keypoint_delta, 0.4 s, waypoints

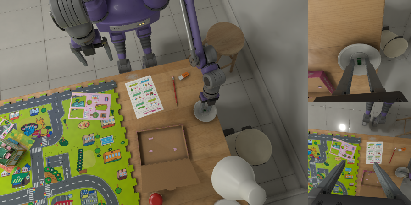R -197 614 339, 0 100 0, 97 0 24, 80. L 268 955 242, 7 95 -32, 98 0 22, 30. Camera 979, 1 96 28, 100 -1 0

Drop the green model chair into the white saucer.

L496464513540500508462500490
